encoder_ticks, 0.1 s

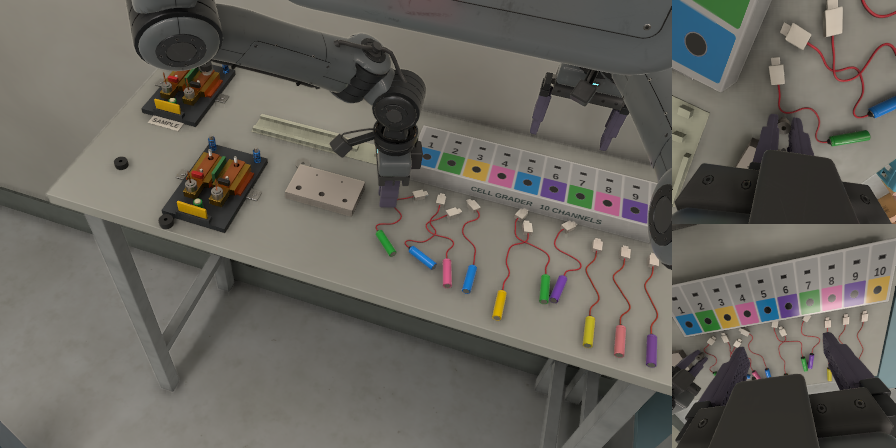R joints -9 2 -14 102 -4 -93 19, 367 -154 185, 0 0 -100, 0 -100 0, 94. L joints 8 19 -54 75 -35 -58 16, 286 100 25, 0 0 -100, -94 -34 0, 17. Torso joints 751. Base. Camera -435 -39 819, 61 20 -77, 33 -94 2
1947,2071,1883,3213,2002,986,2260,94,2139,2269,1430,2899,1646,1385,2230,17,751,0,0,2048

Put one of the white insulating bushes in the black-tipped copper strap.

1947,2071,1883,3213,2002,987,2260,94,2122,2282,1462,2950,1604,1354,2250,13,751,0,0,2048
